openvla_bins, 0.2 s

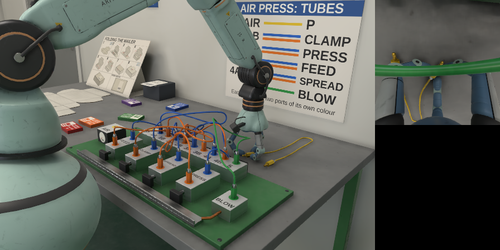R 186 94 978, 0 94 33, -32 -32 89, 26, tips 0 -21 132, 18 10 132, -18 10 132. Base. Camera 406, 0 -94 -34

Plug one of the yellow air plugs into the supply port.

128 129 128 128 128 128 48 128 128 128 128 128 128 128 128 128 128 128 128
